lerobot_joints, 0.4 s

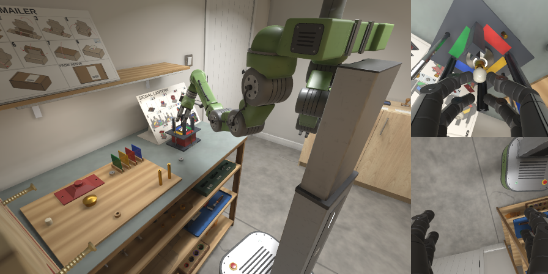R joints 73 -56 88 80 121 147 -42, 164 -464 89, 0 0 -100, 0 100 0, 126, tips 18 -74 147, 18 74 147, -18 74 147, -18 -74 147. L joints -16 27 31 61 104 141 95, 640 131 148, 22 30 -93, -80 60 0, 17, tips 18 17 147, 18 -17 147, -18 -14 146, -18 14 146. Torso joints 750. Base. Camera -272 745 635, 66 -58 -48, -65 -76 3
{"right_j1.pos": 72.7, "right_j2.pos": -55.7, "right_j3.pos": 88.1, "right_j4.pos": 79.9, "right_j5.pos": 120.5, "right_j6.pos": 147.0, "right_j7.pos": -42.2, "right_grip.pos": 100, "right_thumb_x.pos": 18.4, "right_thumb_y.pos": -73.8, "right_thumb_z.pos": 146.7, "right_index_x.pos": 18.4, "right_index_y.pos": 73.7, "right_index_z.pos": 146.7, "right_middle_x.pos": -18.4, "right_middle_y.pos": 73.7, "right_middle_z.pos": 146.7, "right_ring_x.pos": -18.4, "right_ring_y.pos": -73.7, "right_ring_z.pos": 146.7, "left_j1.pos": -15.7, "left_j2.pos": 26.9, "left_j3.pos": 30.7, "left_j4.pos": 61.2, "left_j5.pos": 104.0, "left_j6.pos": 140.6, "left_j7.pos": 95.5, "left_grip.pos": 14, "left_thumb_x.pos": 18.4, "left_thumb_y.pos": 16.6, "left_thumb_z.pos": 147.4, "left_index_x.pos": 18.4, "left_index_y.pos": -16.8, "left_index_z.pos": 147.3, "left_middle_x.pos": -18.4, "left_middle_y.pos": -14.2, "left_middle_z.pos": 146.0, "left_ring_x.pos": -18.4, "left_ring_y.pos": 14.3, "left_ring_z.pos": 145.9, "t1.pos": 750.1, "forward.pos": 0.0, "left.pos": 0.0, "turn_left.pos": 0.0}

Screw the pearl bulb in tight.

{"right_j1.pos": 72.7, "right_j2.pos": -55.7, "right_j3.pos": 88.1, "right_j4.pos": 79.9, "right_j5.pos": 120.5, "right_j6.pos": 147.0, "right_j7.pos": -42.1, "right_grip.pos": 100, "right_thumb_x.pos": 18.4, "right_thumb_y.pos": -73.8, "right_thumb_z.pos": 146.7, "right_index_x.pos": 18.4, "right_index_y.pos": 73.6, "right_index_z.pos": 146.7, "right_middle_x.pos": -18.4, "right_middle_y.pos": 73.6, "right_middle_z.pos": 146.7, "right_ring_x.pos": -18.4, "right_ring_y.pos": -73.6, "right_ring_z.pos": 146.7, "left_j1.pos": -10.8, "left_j2.pos": 17.6, "left_j3.pos": 34.8, "left_j4.pos": 71.3, "left_j5.pos": 126.1, "left_j6.pos": 129.1, "left_j7.pos": 61.3, "left_grip.pos": 0, "left_thumb_x.pos": 18.4, "left_thumb_y.pos": 0.5, "left_thumb_z.pos": 140.8, "left_index_x.pos": 18.4, "left_index_y.pos": 3.9, "left_index_z.pos": 137.5, "left_middle_x.pos": -18.4, "left_middle_y.pos": 2.4, "left_middle_z.pos": 139.0, "left_ring_x.pos": -18.4, "left_ring_y.pos": -2.2, "left_ring_z.pos": 139.3, "t1.pos": 750.1, "forward.pos": -0.1, "left.pos": -0.2, "turn_left.pos": 0.0}
